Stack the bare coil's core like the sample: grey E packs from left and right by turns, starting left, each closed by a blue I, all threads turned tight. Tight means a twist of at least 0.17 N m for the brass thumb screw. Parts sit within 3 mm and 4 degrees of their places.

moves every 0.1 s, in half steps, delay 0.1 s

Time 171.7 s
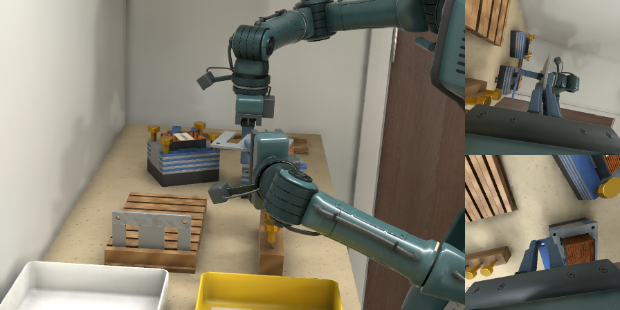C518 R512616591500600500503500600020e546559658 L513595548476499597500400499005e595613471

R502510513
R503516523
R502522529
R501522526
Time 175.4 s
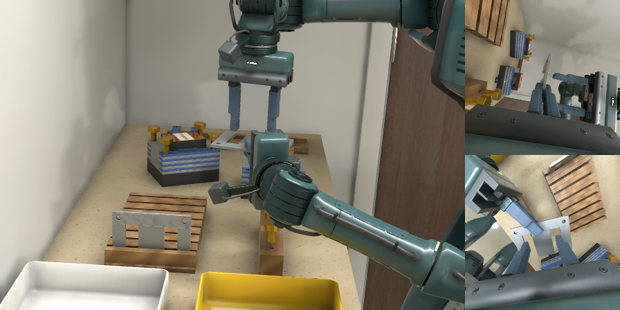C518 R513590551501600501404500528051e526550623 L513595548476499597500400499005e595613471

hold
hold
R500506500
R500512500
R500520500
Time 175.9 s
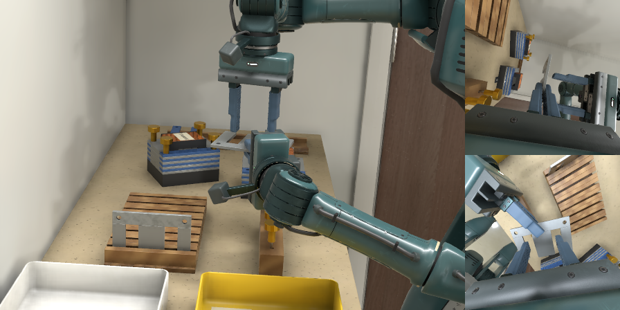C518 R513591551501600501404500528051e526550623 L513595548476499597500400499005e595613471

R500522500
R500518500
R500510500
R500504500
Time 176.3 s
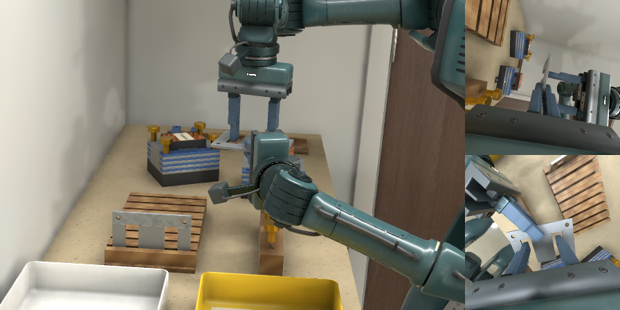C518 R513595551501600501404500528051e526553624 L513595548476499597500400499005e595613471

hold
R500500500500500500477
hold
hold
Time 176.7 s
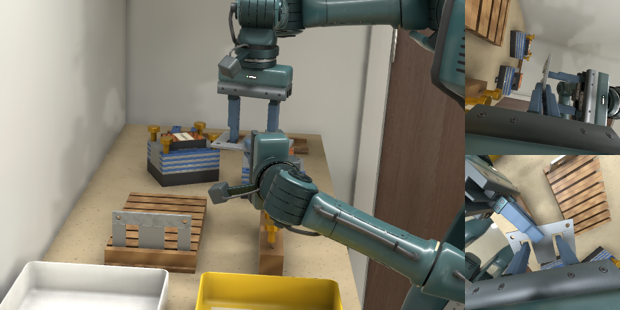C518 R513595551501600501404500528047e526553624 L513595548476499597500400499005e595613471

hold
hold
hold
L500500500500500500512
hold
